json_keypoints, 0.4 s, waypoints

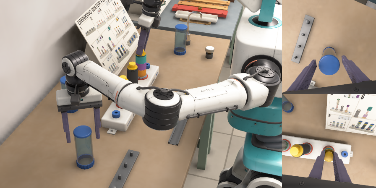R 525 -150 1026, 21 1 -98, 1 -100 0, 25. L 542 357 977, 0 0 -100, 86 51 0, 79. Base. Camera 51 1238 1807, 27 -78 -56, -95 -32 0
{"right": {"points": [500.5, -151.1, 1143.2, 525.1, -128.0, 1025.9, 525.7, -172.9, 1025.8]}, "left": {"points": [542.1, 357.3, 1097.1, 584.2, 382.8, 977.0, 499.3, 332.2, 977.2]}, "base": [0.0, 0.0, 0.000]}

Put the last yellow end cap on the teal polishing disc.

{"right": {"points": [500.6, -151.0, 1138.2, 525.1, -121.5, 1020.9, 525.7, -179.3, 1020.8]}, "left": {"points": [541.8, 357.2, 1092.2, 566.3, 372.1, 972.2, 516.9, 342.7, 972.2]}}
